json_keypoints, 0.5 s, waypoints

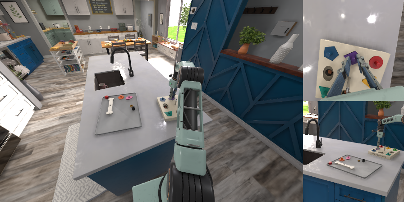R 647 -264 62, 6 2 -100, 39 -92 0, 24. Base. Head -16 41. Camera 1 112 630, 73 -20 -65, -27 -96 0
{"arm": {"points": [640.2, -267.0, 181.8, 638.9, -243.9, 61.9, 656.1, -284.7, 62.1]}, "base": [0.0, 0.0, 0.000], "head": [-0.273, 0.711]}

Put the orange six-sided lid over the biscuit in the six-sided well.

{"arm": {"points": [644.9, -248.0, 221.5, 646.5, -223.4, 102.0, 663.9, -264.0, 102.0]}, "base": [0.0, -0.1, 0.000]}
